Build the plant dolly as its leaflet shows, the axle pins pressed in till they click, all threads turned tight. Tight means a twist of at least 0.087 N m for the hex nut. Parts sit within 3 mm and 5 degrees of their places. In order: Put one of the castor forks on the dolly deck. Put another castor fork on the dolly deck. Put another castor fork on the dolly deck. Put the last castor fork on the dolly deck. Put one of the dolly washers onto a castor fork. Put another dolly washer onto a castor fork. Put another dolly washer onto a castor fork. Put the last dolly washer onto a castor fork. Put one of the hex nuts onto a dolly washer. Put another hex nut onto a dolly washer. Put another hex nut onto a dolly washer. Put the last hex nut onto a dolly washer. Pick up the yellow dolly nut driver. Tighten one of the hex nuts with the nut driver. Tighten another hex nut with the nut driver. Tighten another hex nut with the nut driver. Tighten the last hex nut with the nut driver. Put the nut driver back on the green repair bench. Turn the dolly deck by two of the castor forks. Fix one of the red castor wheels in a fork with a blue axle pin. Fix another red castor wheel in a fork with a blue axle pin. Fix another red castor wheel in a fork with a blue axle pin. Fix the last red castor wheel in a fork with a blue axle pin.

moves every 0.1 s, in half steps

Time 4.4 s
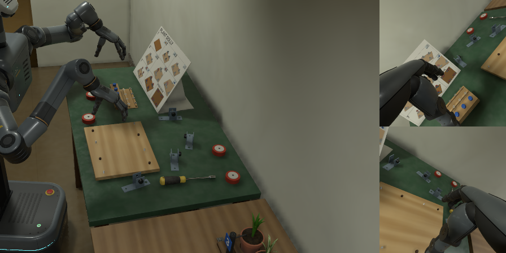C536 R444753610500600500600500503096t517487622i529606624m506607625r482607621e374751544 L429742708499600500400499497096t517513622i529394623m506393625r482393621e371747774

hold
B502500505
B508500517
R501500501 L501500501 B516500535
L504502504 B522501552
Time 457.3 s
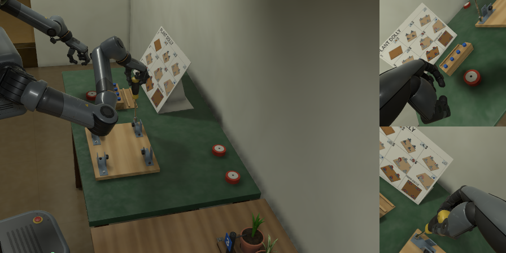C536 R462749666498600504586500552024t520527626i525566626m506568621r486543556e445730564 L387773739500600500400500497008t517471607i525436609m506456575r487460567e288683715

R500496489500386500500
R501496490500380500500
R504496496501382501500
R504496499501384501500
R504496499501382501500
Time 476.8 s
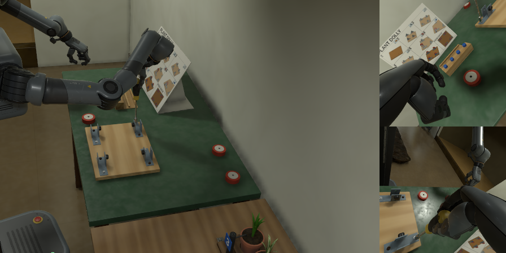C536 R464750664497600496411499546024t519527626i525566626m506568622r486543556e447714582 L387773738500600500400500497008t517471607i525436609m506456575r487460567e288683715

hold
R497502500
R496502496
R497508494
R497514497500508500500
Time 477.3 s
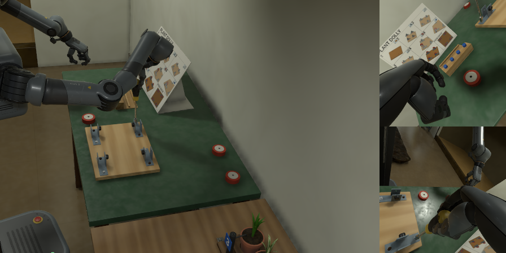C536 R464750663497600496412499547024t519527626i525566626m506568621r486543556e447715581 L387773738500600500400500497008t517471607i525436609m506456575r487460567e288683715

R497514500500548500500
R497514500499594501500
R499514499499614501500
R499514499501616501500t506542482
R496516501501616501500e486542426
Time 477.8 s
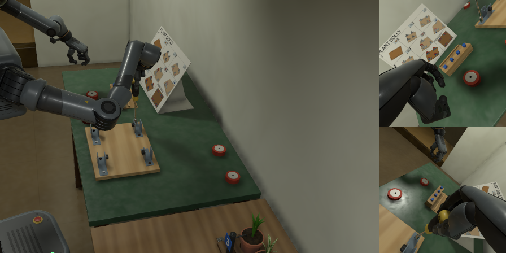C536 R463750664496600499470500595024t518527626i525566626m506568621r486543556e448722560 L387773738500600500400500497008t517471607i525436609m506456575r487460567e288683715

R494516506500616503500e482546456
R496514507499616501500e483542486
R499514507500620500500
R501512507500622500500
R501510507500618500500
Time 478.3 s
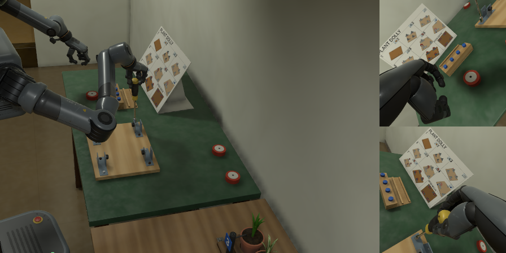C536 R462750665496600504571500571024t519527626i525566626m506568621r486543556e445732560 L387773738500600500400500497008t517471607i525436609m506456575r487460567e288683715

R503502506500580500500
R501496504
R501494499499468499500
R500494492499414499500
R499496487500386500500
